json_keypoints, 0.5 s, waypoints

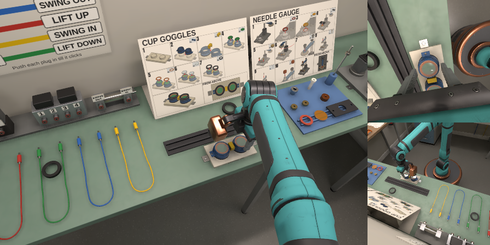R 562 -182 55, 0 0 -100, -100 -6 0, 60. Camera 152 186 821, 56 -21 -80, -30 -95 3
{"arm": {"points": [562.1, -182.8, 175.3, 601.6, -180.1, 55.2, 522.1, -184.7, 55.3]}}

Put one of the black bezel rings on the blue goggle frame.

{"arm": {"points": [605.9, -191.5, 190.0, 650.6, -177.8, 70.1, 562.1, -205.1, 69.8]}}
